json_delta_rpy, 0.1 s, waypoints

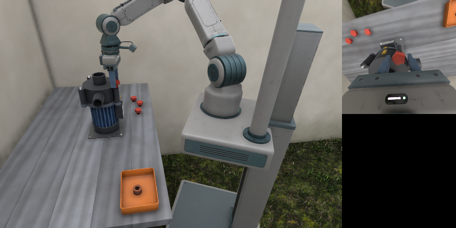R 499 59 1025, 0 1 -100, -32 95 0, 47. Base. Camera 33 814 1401, 24 -82 -52, -96 -29 2

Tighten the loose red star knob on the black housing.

{"arm": {"position": {"x": -0.3, "y": -0.5, "z": -0.6}, "rotation": {"roll": -0.1, "pitch": 0.0, "yaw": 9.5}}}
